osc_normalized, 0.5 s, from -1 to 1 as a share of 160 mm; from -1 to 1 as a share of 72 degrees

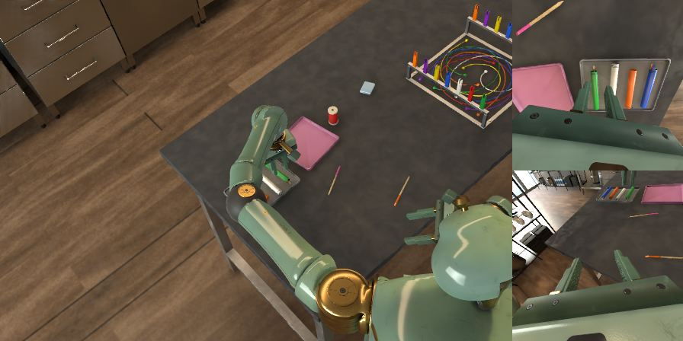R 377 124 106, -1 87 -50, 100 1 0, 60. L 543 503 68, -2 -1 -100, -66 76 1, 26. Camera -343 149 1399, 53 26 -81, 23 -96 -16

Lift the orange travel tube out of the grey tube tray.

[0.000, 0.000, 0.000, 0.000, 0.000, 0.000, -0.09, -0.107, 0.144, 0.025, -0.017, 0.065, -0.753, 0.38]
